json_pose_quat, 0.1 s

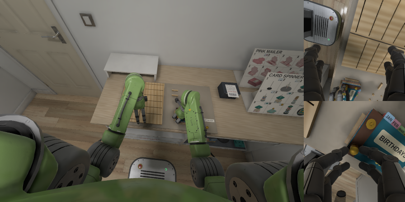R 429 -149 67, 0 0 -100, 57 -82 0, 18, tips 18 -18 146, 18 17 146, -18 17 147, -18 -17 146. L 415 111 167, 0 0 -100, 97 26 0, 126, tips 18 74 147, 18 -75 147, -18 -74 147, -18 74 147. Base. Camera 100 7 813, 51 5 -86, 10 -99 0
{"right": {"position": [0.429, -0.149, 0.067], "rotation": [0.000, -0.954, -0.300, -0.001], "gripper": 0.018, "thumb": [0.018, -0.018, 0.146], "index": [0.018, 0.017, 0.146], "middle": [-0.018, 0.017, 0.147], "ring": [-0.018, -0.017, 0.146]}, "left": {"position": [0.415, 0.111, 0.167], "rotation": [0.002, 0.609, 0.793, 0.000], "gripper": 0.126, "thumb": [0.018, 0.074, 0.147], "index": [0.018, -0.075, 0.147], "middle": [-0.018, -0.074, 0.147], "ring": [-0.018, 0.074, 0.147]}, "base": [0.000, 0.000, 0.000]}

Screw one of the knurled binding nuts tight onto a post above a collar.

{"right": {"position": [0.428, -0.148, 0.068], "rotation": [0.000, -0.960, -0.279, -0.001], "gripper": 0.012, "thumb": [0.018, -0.014, 0.146], "index": [0.018, 0.013, 0.146], "middle": [-0.018, 0.014, 0.146], "ring": [-0.018, -0.014, 0.146]}, "left": {"position": [0.416, 0.111, 0.167], "index": [0.018, -0.074, 0.147]}}
